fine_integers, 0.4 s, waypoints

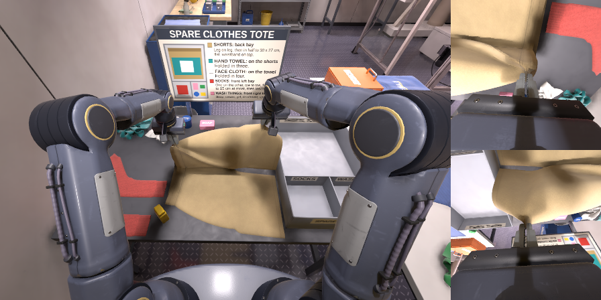R 608 -142 308, 47 0 -88, 0 100 0, 3. L 614 205 199, 17 0 -98, 0 100 0, 4. Base. Head 0 49. Camera 52 0 785, 66 0 -75, 0 -100 0
60783,-14228,30789,51,26546,11,330,61351,20533,19895,-22,29661,-53,388,0,0,0,6,8502

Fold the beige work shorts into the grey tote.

63587,-14410,30841,53,26525,3,278,64126,20380,19903,-25,29642,-44,600,-2702,166,15,17,8483
